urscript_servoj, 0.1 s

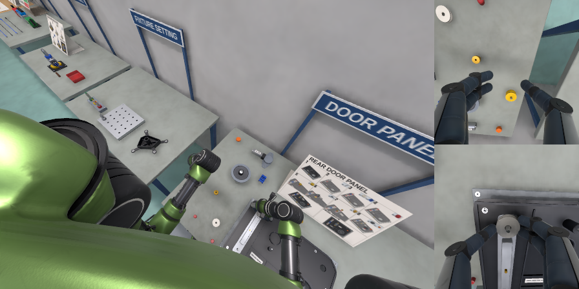R joints -8 -28 118 36 -79 104, 292 -134 70, 0 -4 -100, -18 -98 4, 35, tips 0 -25 145, 12 27 147, -12 26 146. L joints -16 -18 128 -42 -106 -103, 343 221 171, 0 0 -100, 26 97 0, 47, tips 0 33 146, 12 -31 147, -12 -31 146. Torso joints 789. Base. Camera 95 25 930, 49 20 -85, 37 -93 0
servoj([-0.1352, -0.4857, 2.0647, 0.6299, -1.3813, 1.8234]) # right
rq_move(185) # right
set_thumb([0.000, -0.025, 0.145]) # right
set_index([0.012, 0.027, 0.147]) # right
set_middle([-0.012, 0.026, 0.146]) # right
servoj([-0.2720, -0.3190, 2.2405, -0.7287, -1.8417, -1.7930]) # left
rq_move(161) # left
set_thumb([0.000, 0.033, 0.146]) # left
set_index([0.012, -0.031, 0.147]) # left
set_middle([-0.012, -0.031, 0.146]) # left
set_torso([0.789])
set_base([0.000, 0.000, 0.0000])

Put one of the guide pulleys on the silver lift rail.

servoj([-0.1349, -0.4882, 2.0773, 0.6279, -1.3897, 1.8292]) # right
rq_move(174) # right
set_thumb([0.000, -0.028, 0.145]) # right
set_index([0.012, 0.029, 0.147]) # right
set_middle([-0.012, 0.028, 0.146]) # right
rq_move(156) # left
set_thumb([0.000, 0.034, 0.145]) # left
set_index([0.012, -0.032, 0.147]) # left
set_middle([-0.012, -0.033, 0.146]) # left
